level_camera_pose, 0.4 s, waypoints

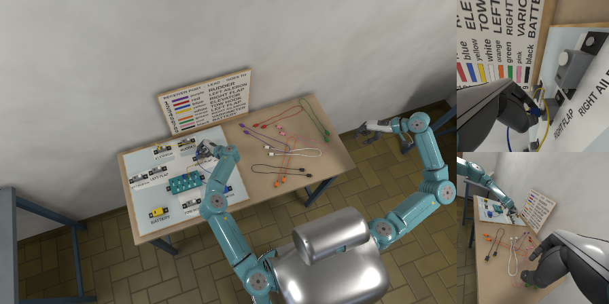R 555 1114 586, -28 95 -13, -84 -18 51, 14, tips 15 26 124, 15 68 125, 7 44 74. L -169 1302 610, -66 73 -16, 41 17 -90, 0, tips 7 -39 122, 16 -61 126, 7 -45 63. Base. Camera 1356, -2 90 43, 100 2 0
R639778396472595487416482551014t500500500i500500500m500500500 L458826403434573484541517410000t500500500i500500500m500500500 B500500500

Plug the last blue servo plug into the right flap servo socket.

R639778396472595487416483551015t500500501i500501500 L458828402437574479544512411000t512469484i508539479
